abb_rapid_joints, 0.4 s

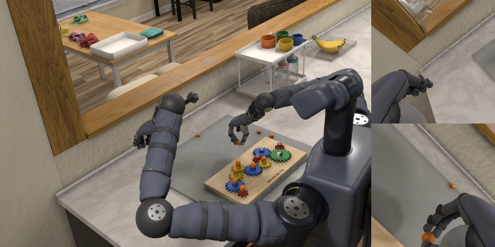R joints 93 70 -98 117 -121 60 -126, 533 -294 81, 1 0 -100, 100 4 1, 11, tips 16 35 124, 24 60 125, 6 61 125, -10 42 56, -22 41 51. L joints 104 42 -68 104 77 -95 51, 540 159 320, 0 0 -100, -99 13 0, 96, tips 15 12 123, 21 -106 124, 4 -106 125, -13 -107 122, -28 -104 102. Torso joints 719. Base. Camera -274 998 1109, 55 -66 -52, -80 -59 -10
T_ROB_R: MoveAbsJ [93.1,69.5,-98.2,117.0,-121.2,60.2,-125.8], vmax, fine, tool0;
T_ROB_R: g_MoveTo 10.6;
T_ROB_R: Set_thumb [15.7,34.7,123.9];
T_ROB_R: Set_index [24.2,60.2,125.3];
T_ROB_R: Set_middle [6.1,60.5,125.0];
T_ROB_R: Set_ring [-10.0,42.2,56.0];
T_ROB_R: Set_little [-21.8,41.2,50.8];
T_ROB_L: MoveAbsJ [103.7,42.5,-68.1,103.6,77.4,-95.3,50.8], vmax, fine, tool0;
T_ROB_L: g_MoveTo 96.0;
T_ROB_L: Set_thumb [15.1,12.0,123.1];
T_ROB_L: Set_index [21.1,-105.7,124.2];
T_ROB_L: Set_middle [4.0,-106.2,125.3];
T_ROB_L: Set_ring [-12.5,-106.9,121.5];
T_ROB_L: Set_little [-28.1,-104.4,102.2];
Set_torso [718.9];
Set_base [0.0,0.0,0.0];

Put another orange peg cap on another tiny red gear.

T_ROB_R: MoveAbsJ [93.7,79.2,-96.2,132.4,-120.2,63.1,-126.5], vmax, fine, tool0;
T_ROB_R: g_MoveTo 0.0;
T_ROB_R: Set_thumb [16.4,45.1,120.4];
T_ROB_R: Set_index [23.0,55.3,123.4];
T_ROB_R: Set_middle [6.1,54.6,123.1];
T_ROB_R: Set_ring [-10.2,43.3,55.6];
T_ROB_R: Set_little [-21.4,41.3,50.6];
T_ROB_L: MoveAbsJ [103.7,42.5,-68.1,103.5,77.3,-95.2,50.7], vmax, fine, tool0;
Set_base [-0.1,0.0,0.0];
